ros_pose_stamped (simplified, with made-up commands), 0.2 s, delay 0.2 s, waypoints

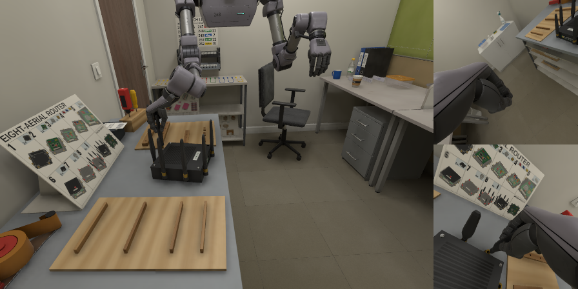R 548 -380 1006, 1 -2 -100, -35 -94 2, 4, tips 14 37 124, 21 56 126, 5 57 125, -12 43 55, -28 40 51. L 468 280 1167, 1 0 -100, -97 25 -1, 0, tips 14 -39 124, 21 -48 125, 5 -49 125, -11 -51 122, -29 -52 109. Base. Camera 1394 -258 1366, -88 11 -47, 14 99 -3
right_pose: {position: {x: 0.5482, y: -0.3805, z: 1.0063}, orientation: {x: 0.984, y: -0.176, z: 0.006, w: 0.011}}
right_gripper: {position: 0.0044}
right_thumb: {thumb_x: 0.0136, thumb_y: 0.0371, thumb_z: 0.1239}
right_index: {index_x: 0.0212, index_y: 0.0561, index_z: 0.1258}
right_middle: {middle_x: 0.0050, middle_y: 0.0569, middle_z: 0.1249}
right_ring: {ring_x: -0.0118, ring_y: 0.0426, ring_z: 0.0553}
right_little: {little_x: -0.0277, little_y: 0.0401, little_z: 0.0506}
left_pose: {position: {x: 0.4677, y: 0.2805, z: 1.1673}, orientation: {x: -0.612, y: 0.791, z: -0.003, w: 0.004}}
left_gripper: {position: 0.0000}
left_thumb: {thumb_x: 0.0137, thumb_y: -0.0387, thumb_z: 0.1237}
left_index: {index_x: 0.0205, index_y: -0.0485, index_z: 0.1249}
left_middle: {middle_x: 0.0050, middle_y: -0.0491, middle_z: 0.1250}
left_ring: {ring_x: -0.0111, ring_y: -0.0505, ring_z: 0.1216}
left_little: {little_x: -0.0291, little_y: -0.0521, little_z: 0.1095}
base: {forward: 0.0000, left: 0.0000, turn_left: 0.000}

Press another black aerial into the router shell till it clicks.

right_pose: {position: {x: 0.5488, y: -0.3810, z: 1.0016}, orientation: {x: 0.984, y: -0.177, z: 0.007, w: 0.015}}
right_gripper: {position: 0.0000}
right_thumb: {thumb_x: 0.0200, thumb_y: 0.0720, thumb_z: 0.1058}
right_index: {index_x: 0.0192, index_y: 0.0360, index_z: 0.1168}
right_middle: {middle_x: 0.0050, middle_y: 0.0425, middle_z: 0.1169}
right_ring: {ring_x: -0.0116, ring_y: 0.0422, ring_z: 0.0557}
right_little: {little_x: -0.0273, little_y: 0.0394, little_z: 0.0510}
left_pose: {position: {x: 0.4679, y: 0.2804, z: 1.1674}, orientation: {x: -0.610, y: 0.792, z: -0.004, w: 0.005}}
left_thumb: {thumb_x: 0.0146, thumb_y: -0.0415, thumb_z: 0.1227}
left_index: {index_x: 0.0205, index_y: -0.0512, index_z: 0.1248}
left_middle: {middle_x: 0.0050, middle_y: -0.0485, middle_z: 0.1244}
left_ring: {ring_x: -0.0116, ring_y: -0.0512, ring_z: 0.1216}
left_little: {little_x: -0.0291, little_y: -0.0519, little_z: 0.1095}
base: {forward: 0.0005, left: 0.0000, turn_left: 0.000}
